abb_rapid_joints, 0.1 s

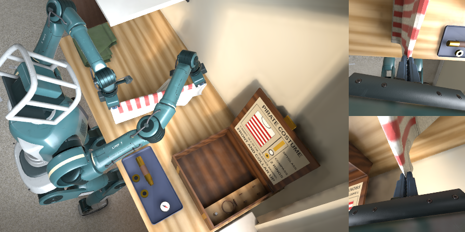R joints 108 6 -94 44 -92 87 -133, 663 -88 213, 37 -7 -93, 17 99 -1, 4. L joints 142 11 -105 112 -42 72 76, 281 -18 202, 1 0 -100, -17 -99 0, 3. Torso joints 250. Base. Camera 180 -614 1284, 25 36 -90, 88 -48 5
T_ROB_R: MoveAbsJ [108.2,6.1,-93.9,44.1,-92.4,86.9,-133.0], vmax, fine, tool0;
T_ROB_R: g_MoveTo 3.7;
T_ROB_L: MoveAbsJ [142.1,11.4,-105.0,111.9,-42.1,72.5,76.1], vmax, fine, tool0;
T_ROB_L: g_MoveTo 3.4;
Set_torso [250.3];
Set_base [0.0,0.0,0.0];

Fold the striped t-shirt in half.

T_ROB_R: MoveAbsJ [108.2,6.1,-93.9,44.0,-92.5,86.9,-132.9], vmax, fine, tool0;
T_ROB_R: g_MoveTo 0.1;
T_ROB_L: g_MoveTo 0.7;
